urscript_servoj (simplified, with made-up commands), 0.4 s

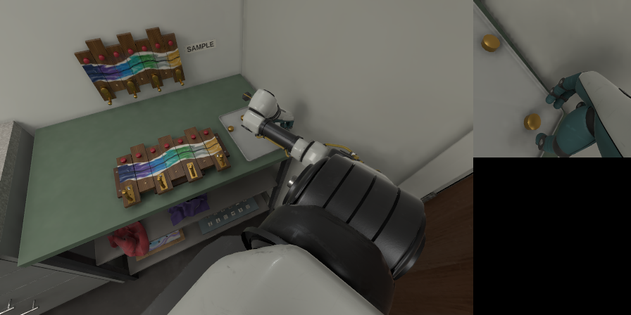R joints -2 47 88 10 -97 92, 310 -607 58, -13 2 -99, -12 -99 0, 45, tips 15 17 125, 24 77 125, 7 77 125, -10 40 66, -21 39 59. Torso joints 442. Base. Head -48 54. Camera 40 -60 685, 40 -43 -81, -74 -67 0
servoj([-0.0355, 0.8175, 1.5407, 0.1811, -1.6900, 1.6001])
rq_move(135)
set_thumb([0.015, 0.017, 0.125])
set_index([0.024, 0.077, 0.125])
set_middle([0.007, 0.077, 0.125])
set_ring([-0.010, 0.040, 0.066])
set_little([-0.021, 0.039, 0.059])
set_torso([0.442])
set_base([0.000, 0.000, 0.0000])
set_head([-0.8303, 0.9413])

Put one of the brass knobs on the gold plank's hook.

servoj([0.0028, 0.7331, 1.4327, 0.0892, -1.6234, 1.5734])
rq_move(176)
set_thumb([0.015, 0.024, 0.125])
set_index([0.024, 0.068, 0.125])
set_middle([0.007, 0.068, 0.125])
set_little([-0.021, 0.040, 0.059])
set_base([0.000, 0.000, -0.0004])
